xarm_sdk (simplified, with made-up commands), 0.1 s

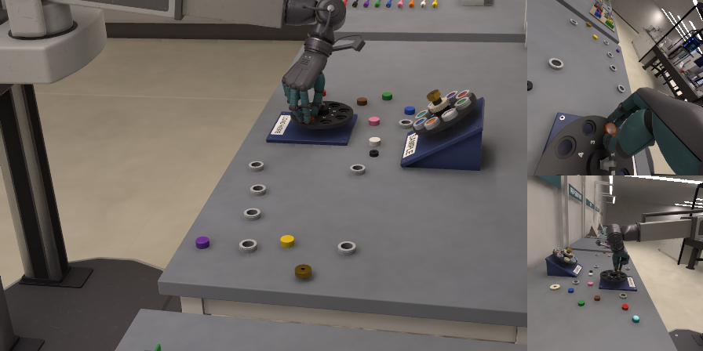R 686 -61 60, -1 0 -100, -48 -88 1, 20, tips 15 28 122, 24 63 123, 6 64 123, -8 30 71, -17 31 63. Base. Camera 1008 -1847 831, -21 87 -45, 98 20 -7
arm.set_servo_cartesian([685.7, -61.0, 60.0, 179.6, 0.2, -28.6])
arm.set_gripper_position(180)
arm.move_thumb(15.0, 28.4, 122.1)
arm.move_index(23.6, 62.6, 122.9)
arm.move_middle(6.0, 63.5, 123.1)
arm.move_ring(-8.3, 29.7, 71.3)
arm.move_little(-17.3, 31.0, 63.5)
base.move(0.0, 0.0, 0.0)

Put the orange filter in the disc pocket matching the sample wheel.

arm.set_servo_cartesian([685.8, -60.8, 60.1, 179.6, 0.2, -28.3])
arm.set_gripper_position(197)
arm.move_thumb(15.0, 27.4, 122.1)
arm.move_index(23.6, 64.0, 122.8)
arm.move_middle(6.0, 64.5, 123.1)
arm.move_ring(-8.1, 29.6, 70.2)
arm.move_little(-16.8, 31.1, 64.5)
base.move(0.0, 0.1, 0.0)
